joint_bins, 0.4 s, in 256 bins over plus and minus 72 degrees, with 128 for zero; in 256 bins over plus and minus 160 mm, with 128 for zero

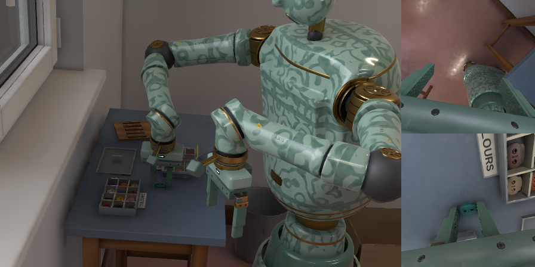R joints 89 36 -102 112 106 -102 45, 423 -167 15, -6 -14 -99, 91 -42 1, 31. L joints 104 61 -86 116 132 -116 94, 455 280 190, -1 0 -100, 0 -100 0, 110. Torso joints 249. Base. Camera 963 1216 868, -39 -82 -42, -92 39 7

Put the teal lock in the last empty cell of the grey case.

129 128 129 129 130 127 126 0 128 128 128 128 128 128 128 255 128 128 128 128
